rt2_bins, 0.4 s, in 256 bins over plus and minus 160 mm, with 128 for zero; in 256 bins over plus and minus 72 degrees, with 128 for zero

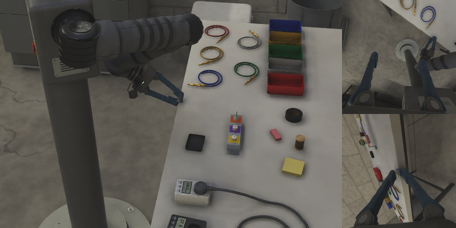R 379 -59 7, 76 -38 -54, -48 23 -84, 19. L 340 213 346, 0 0 -100, -8 -100 0, 124. Camera -94 -1564 1250, 22 74 -64, 95 -30 -1

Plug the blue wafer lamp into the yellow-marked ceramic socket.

0 128 128 134 128 128 128 215 128 128 128 128 128 128 0
